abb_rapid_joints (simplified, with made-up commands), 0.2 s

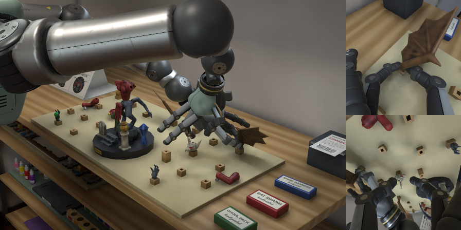R joints 118 60 -124 111 -57 16 -18, 523 -265 127, 11 33 -94, -94 34 0, 24, tips 0 -22 145, 23 102 129, 0 20 146, -23 102 129. L joints 86 -10 -120 57 -14 -4 -161, 679 -267 47, 44 -63 -64, -82 -57 0, 5, tips 0 12 144, 23 -88 140, 0 -11 146, -23 -90 139. Torso joints 713. Base. Camera -264 -1044 638, 61 69 -39, 75 -66 0
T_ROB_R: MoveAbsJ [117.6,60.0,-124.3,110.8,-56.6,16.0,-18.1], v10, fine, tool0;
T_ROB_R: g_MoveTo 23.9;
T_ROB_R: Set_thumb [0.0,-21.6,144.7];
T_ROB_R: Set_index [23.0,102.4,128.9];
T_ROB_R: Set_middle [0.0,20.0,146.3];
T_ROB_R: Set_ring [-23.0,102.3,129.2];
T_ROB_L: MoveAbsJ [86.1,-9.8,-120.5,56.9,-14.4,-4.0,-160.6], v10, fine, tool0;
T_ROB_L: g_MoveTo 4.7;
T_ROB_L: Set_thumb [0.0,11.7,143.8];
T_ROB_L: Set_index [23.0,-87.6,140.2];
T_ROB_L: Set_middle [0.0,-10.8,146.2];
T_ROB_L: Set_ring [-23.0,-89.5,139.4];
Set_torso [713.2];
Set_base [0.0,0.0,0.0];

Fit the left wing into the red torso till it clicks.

T_ROB_R: MoveAbsJ [117.7,60.1,-124.3,111.0,-56.7,15.9,-18.0], v10, fine, tool0;
T_ROB_R: g_MoveTo 24.4;
T_ROB_R: Set_thumb [0.0,-21.7,145.0];
T_ROB_R: Set_index [23.0,102.5,128.8];
T_ROB_R: Set_middle [0.0,20.3,146.4];
T_ROB_R: Set_ring [-23.0,101.9,129.3];
T_ROB_L: MoveAbsJ [87.6,-9.0,-119.8,59.0,-15.1,-4.3,-159.9], v60, fine, tool0;
T_ROB_L: g_MoveTo 0.0;
T_ROB_L: Set_thumb [0.0,-17.7,125.0];
T_ROB_L: Set_index [23.0,-80.6,144.2];
T_ROB_L: Set_middle [0.0,33.8,111.9];
T_ROB_L: Set_ring [-23.0,-84.5,142.4];
Set_base [-0.1,0.1,0.0];
